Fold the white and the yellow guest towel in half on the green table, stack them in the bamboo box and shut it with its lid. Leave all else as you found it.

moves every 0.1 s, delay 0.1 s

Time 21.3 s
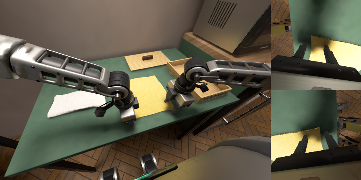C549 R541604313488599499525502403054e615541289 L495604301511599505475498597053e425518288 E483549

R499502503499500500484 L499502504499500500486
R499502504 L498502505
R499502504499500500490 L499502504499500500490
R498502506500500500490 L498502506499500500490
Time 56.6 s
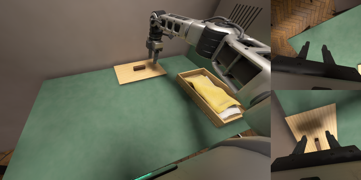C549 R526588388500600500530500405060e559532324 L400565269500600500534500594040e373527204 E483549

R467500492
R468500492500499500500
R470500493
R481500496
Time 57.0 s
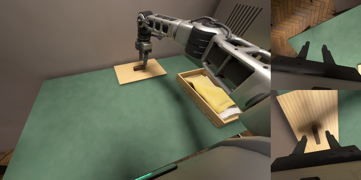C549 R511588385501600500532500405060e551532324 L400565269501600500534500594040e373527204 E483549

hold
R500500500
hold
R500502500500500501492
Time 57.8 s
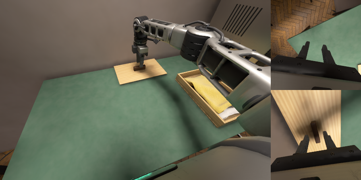C549 R508594384500600500531500405046e548534324 L400565269501600500534500594040e373527204 E483549

R500517500
R500515500
R500509500
hold
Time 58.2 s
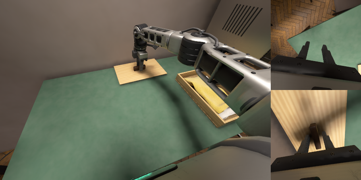C549 R508601384500600500531500405040e547538324 L400565269501600500534500594040e373527204 E483549

hold
R500499500500500500460
hold
hold
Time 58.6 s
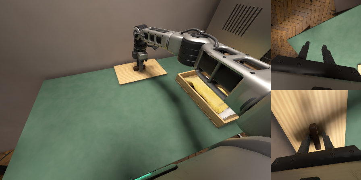C549 R508601384500600500531500405038e547538324 L400565269501600500534500594040e373527204 E483549

hold
R500498500
R500489500
R500479500
R499474500
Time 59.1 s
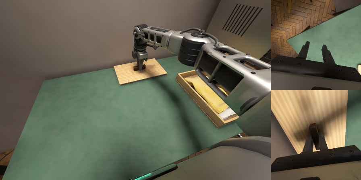C549 R508599384500600500532500405018e547537324 L400565268501600500534500594040e373527204 E483549

R500473500
R500473500
R500475500
R500485500
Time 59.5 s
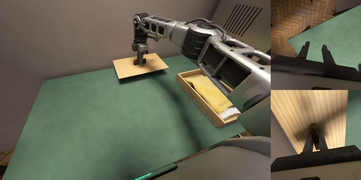C549 R508588384500600500532500405018e548532324 L400565269501600500534500594040e373527204 E483549

hold
R500499500
hold
R502498498500501500500
R513494488500508500500
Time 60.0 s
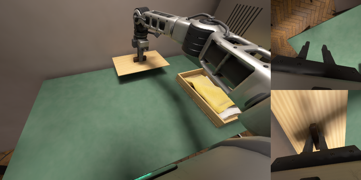C549 R508585384500600500531500405018e548530324 L400565269501600500534500594040e373527204 E483549

R525490477500515500500
R532487472499517500500
R533487471498518500500
R534489472498519500500
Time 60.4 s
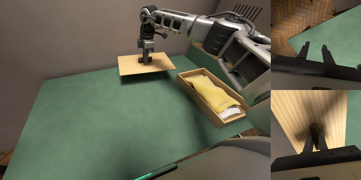C549 R517582376500600500514500401018e566529323 L400565269501600500534500594040e373527204 E483549

R535491473498519500500
R537493475498518500500
R538495477498518500500
R539497478499519500500
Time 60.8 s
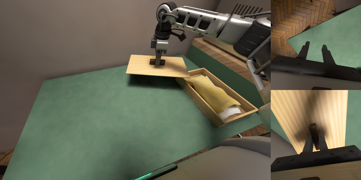C549 R533578364500600497485497401018e586528317 L400565269501600500534500594040e373527204 E483549

R539498478499519500500
R540498479498518500500
R540499480498518500500
R540499480498519500500
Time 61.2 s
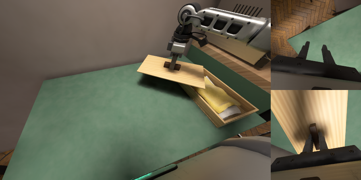C549 R550578355498600496457496410018e602529306 L400565269501600500534500594040e373527204 E483549

R540499479499519500500
R539499479499518500500
R539499480498518500500
R539499480498518500500
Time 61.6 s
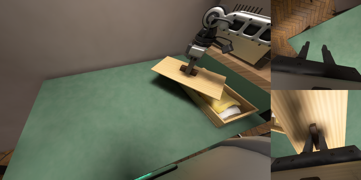C549 R568578346497600495433494426018e614530292 L400565269501600500534500594040e373527204 E483549

R539499480499518500500
R537499481499518500500
R534500482498518500500
R530501483498518500500
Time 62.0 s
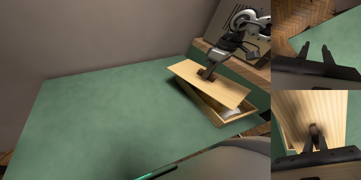C549 R585578337495600495415493448018e622530277 L400565269501600500534500594040e373527204 E483549

R526502484499518500500
R516501490499511499500
hold
R500499500500500500500
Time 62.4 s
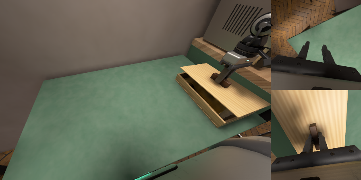C549 R596579330493600494405492470018e625530267 L400565269501600500534500594040e373527204 E483549

hold
hold
R500506501
R500513501
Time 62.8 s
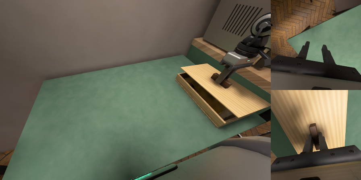C549 R596579330493600494405492470018e625530267 L400565269501600500534500594040e373527204 E483549

R500515500
R499514500
R498508502
R498502506
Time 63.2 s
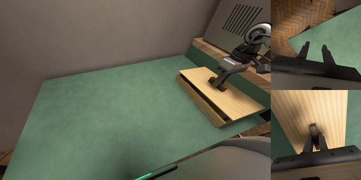C549 R596586331493600494405492470018e625530267 L400565269501600500534500594040e373527204 E483549

R498499507
R498499506501500500500
R498500506
R499501504502500501500
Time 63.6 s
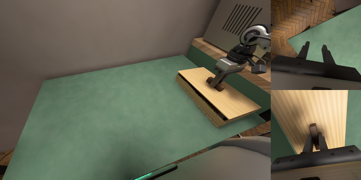C549 R595587333494600494405492470018e625530269 L400565269501600500534500594040e373527204 E483549

R500502502503500501500
R501502501503500501500
R503501502
R505500503501500500500
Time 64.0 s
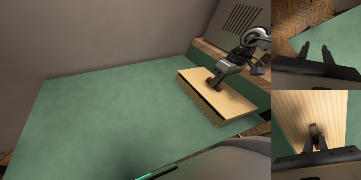C549 R595588333492600497405492470018e625530268 L400565269501600500534500594040e373527204 E483549

R506499504501500499500
R506499504
R505501503501501498500
R503502502502500497500
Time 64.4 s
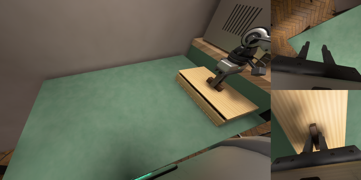C549 R597588334493600497405492470018e625530268 L400565269501600500534500594040e373527204 E483549

R501503501502499497500
R501503501502500497500
R501504501502500497500
R501504501501500497500
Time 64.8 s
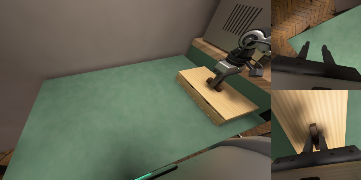C549 R597589334497600499405497470018e625530268 L400565269501600500534500594040e373527204 E483549

hold
hold
R501502500500500500514
R500501500500500500538
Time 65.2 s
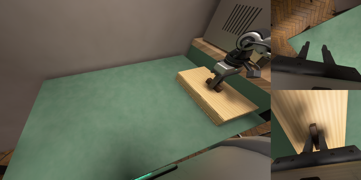C549 R597590334500600500405500470018e625530268 L400565269501600500534500594040e373527204 E483549

R500499500
R500494499
R500481499
R500469499e502502498
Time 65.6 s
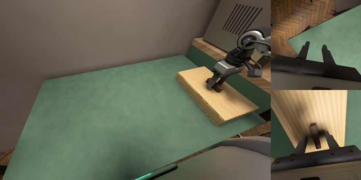C549 R597588334500600500405500470056e625530268 L400565269501600500534500594040e373527204 E483549

R502464494e502502495
R504465487e503501491
R506467480e504502485
R508471476e503503481
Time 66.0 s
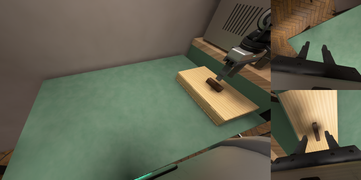C549 R598572330500600500405500470056e626530266 L400565269501600500534500594040e373527204 E483549

R505482484e501502488
Re500500497
R500501500
hold
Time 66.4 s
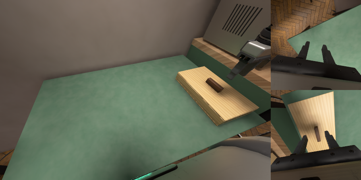C549 R600566325500600500405500470056e627531260 L400565269501600500534500594040e373527204 E483549

hold
R500500500
hold
hold
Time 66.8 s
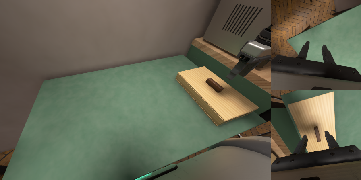C549 R600566325500600500405500470056e627531261 L400565269501600500534500594040e373527204 E483549

hold
hold
hold
hold
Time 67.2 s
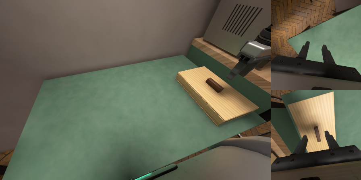C549 R600566325500600500405500470056e627531261 L400565269501600500534500594040e373527204 E483549

done
